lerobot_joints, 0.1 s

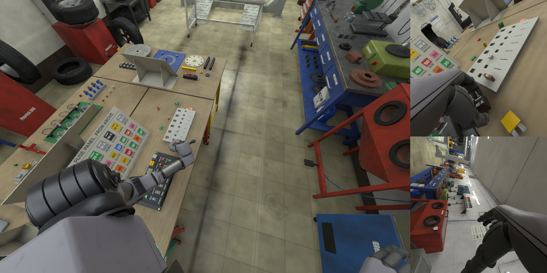R joints -11 52 135 154 46 -163, 509 -376 1269, 72 -62 -30, 67 53 52, 96, tips 15 -12 123, 26 105 124, 5 106 125, -16 106 122, -40 102 103. L joints -10 13 82 -23 -80 106, 306 472 874, 0 -1 -100, 15 -99 1, 40, tips 15 -20 124, 23 -74 125, 5 -75 125, -11 -40 66, -27 -38 59. Torso joints 667. Base. Camera 201 51 1763, 31 38 -87, 78 -63 0
{"right_j1.pos": -11.4, "right_j2.pos": 51.5, "right_j3.pos": 134.7, "right_j4.pos": 154.2, "right_j5.pos": 46.1, "right_j6.pos": -163.1, "right_grip.pos": 100, "right_thumb_x.pos": 15.0, "right_thumb_y.pos": -12.1, "right_thumb_z.pos": 123.1, "right_index_x.pos": 25.9, "right_index_y.pos": 105.4, "right_index_z.pos": 124.4, "right_middle_x.pos": 5.0, "right_middle_y.pos": 106.4, "right_middle_z.pos": 125.3, "right_ring_x.pos": -16.1, "right_ring_y.pos": 106.2, "right_ring_z.pos": 121.7, "right_little_x.pos": -39.7, "right_little_y.pos": 102.0, "right_little_z.pos": 103.2, "left_j1.pos": -9.9, "left_j2.pos": 13.1, "left_j3.pos": 82.4, "left_j4.pos": -23.4, "left_j5.pos": -80.3, "left_j6.pos": 105.8, "left_grip.pos": 42, "left_thumb_x.pos": 15.0, "left_thumb_y.pos": -19.5, "left_thumb_z.pos": 124.4, "left_index_x.pos": 23.0, "left_index_y.pos": -74.5, "left_index_z.pos": 125.3, "left_middle_x.pos": 5.0, "left_middle_y.pos": -74.8, "left_middle_z.pos": 125.3, "left_ring_x.pos": -11.3, "left_ring_y.pos": -40.1, "left_ring_z.pos": 65.7, "left_little_x.pos": -27.0, "left_little_y.pos": -37.6, "left_little_z.pos": 59.4, "t1.pos": 667.4, "forward.pos": 0.0, "left.pos": 0.0, "turn_left.pos": 0.0}

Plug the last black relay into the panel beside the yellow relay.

{"right_j1.pos": -11.4, "right_j2.pos": 51.5, "right_j3.pos": 134.7, "right_j4.pos": 154.2, "right_j5.pos": 46.1, "right_j6.pos": -163.0, "right_grip.pos": 100, "right_thumb_x.pos": 15.0, "right_thumb_y.pos": -12.0, "right_thumb_z.pos": 123.1, "right_index_x.pos": 25.9, "right_index_y.pos": 105.4, "right_index_z.pos": 124.4, "right_middle_x.pos": 5.0, "right_middle_y.pos": 106.3, "right_middle_z.pos": 125.3, "right_ring_x.pos": -16.1, "right_ring_y.pos": 106.2, "right_ring_z.pos": 121.8, "right_little_x.pos": -39.7, "right_little_y.pos": 102.0, "right_little_z.pos": 103.2, "left_j1.pos": -9.9, "left_j2.pos": 13.1, "left_j3.pos": 82.0, "left_j4.pos": -23.4, "left_j5.pos": -80.0, "left_j6.pos": 106.0, "left_grip.pos": 42, "left_thumb_x.pos": 15.0, "left_thumb_y.pos": -19.7, "left_thumb_z.pos": 124.3, "left_index_x.pos": 23.4, "left_index_y.pos": -74.1, "left_index_z.pos": 125.8, "left_middle_x.pos": 5.0, "left_middle_y.pos": -74.2, "left_middle_z.pos": 125.3, "left_ring_x.pos": -11.5, "left_ring_y.pos": -40.7, "left_ring_z.pos": 65.7, "left_little_x.pos": -27.3, "left_little_y.pos": -37.7, "left_little_z.pos": 59.2, "t1.pos": 667.4, "forward.pos": 0.1, "left.pos": 0.0, "turn_left.pos": 0.0}
